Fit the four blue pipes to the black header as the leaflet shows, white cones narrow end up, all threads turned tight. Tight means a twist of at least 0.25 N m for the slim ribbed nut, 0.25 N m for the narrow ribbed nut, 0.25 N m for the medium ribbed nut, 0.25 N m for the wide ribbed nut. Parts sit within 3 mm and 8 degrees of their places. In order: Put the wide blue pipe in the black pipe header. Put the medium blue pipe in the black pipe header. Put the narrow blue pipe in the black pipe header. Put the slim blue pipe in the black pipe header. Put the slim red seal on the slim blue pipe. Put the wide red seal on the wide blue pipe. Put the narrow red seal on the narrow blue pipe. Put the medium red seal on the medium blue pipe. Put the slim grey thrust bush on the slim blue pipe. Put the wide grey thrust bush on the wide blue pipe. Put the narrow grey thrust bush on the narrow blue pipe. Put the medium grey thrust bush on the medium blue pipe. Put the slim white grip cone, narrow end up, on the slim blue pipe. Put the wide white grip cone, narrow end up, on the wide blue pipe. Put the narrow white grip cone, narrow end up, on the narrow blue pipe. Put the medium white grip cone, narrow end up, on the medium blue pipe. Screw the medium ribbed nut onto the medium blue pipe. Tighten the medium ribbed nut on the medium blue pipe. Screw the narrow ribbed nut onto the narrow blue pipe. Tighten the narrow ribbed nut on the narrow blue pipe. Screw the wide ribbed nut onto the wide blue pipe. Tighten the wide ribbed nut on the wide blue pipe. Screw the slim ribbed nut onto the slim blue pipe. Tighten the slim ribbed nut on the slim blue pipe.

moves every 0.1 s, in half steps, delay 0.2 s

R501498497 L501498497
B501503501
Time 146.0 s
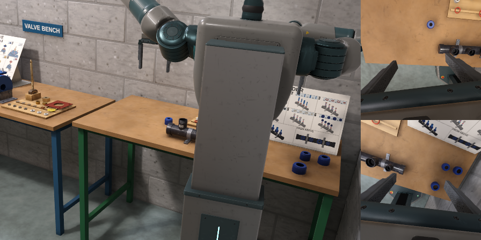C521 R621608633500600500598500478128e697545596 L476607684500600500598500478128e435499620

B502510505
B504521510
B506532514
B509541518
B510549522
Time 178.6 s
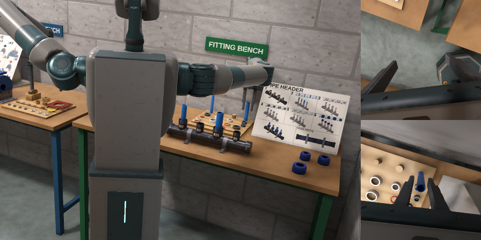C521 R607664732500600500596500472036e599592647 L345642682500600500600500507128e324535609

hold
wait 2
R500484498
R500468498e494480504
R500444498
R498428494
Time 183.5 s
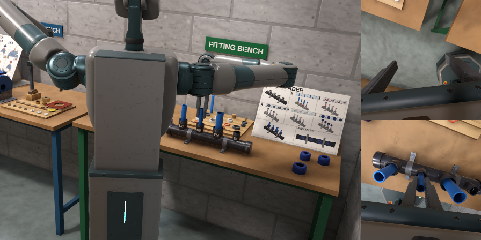C521 R537652651500600500596500472019e617586624 L345642682500600500600500507128e324535609

hold
hold
R500502498500500500517
hold
hold
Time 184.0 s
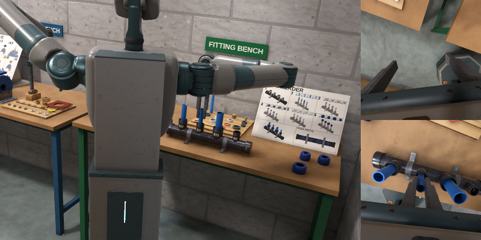C521 R537652651500600500596500472020e617587624 L345642682500600500600500507128e324535609

hold
R502490498
R502480498
R502458500
R500434502e496466504
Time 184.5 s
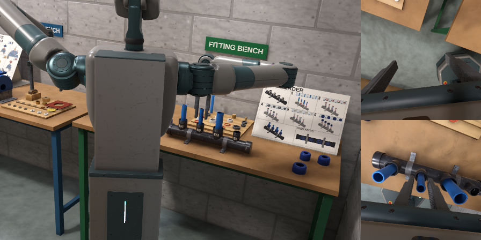C521 R537652651500600500596500472036e617587624 L345642682500600500600500507128e324535609

R503420518500502500500
R509420545
R518430577500502500496
R526446604500502500500
R529462624
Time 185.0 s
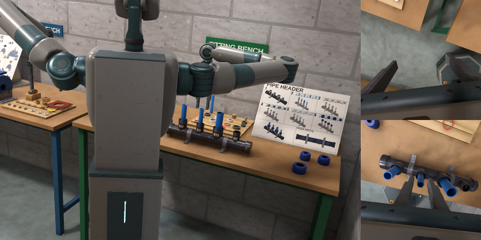C521 R538639655500600500596500471036e617581624 L345642682500600500600500507128e324535609

R534474634500504500500e471492542
R532484638e467492547
R535490640502504500500
R535498640
R535502642504504498500
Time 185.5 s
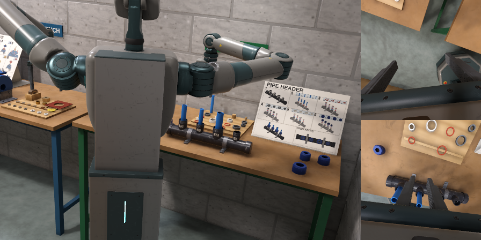C521 R543632681499600499595500470032e612579631 L345642682500600500600500507128e324535609

R535508642
R535510642504504498500
R535514640
R535518640502504498500e429498568
R535522640
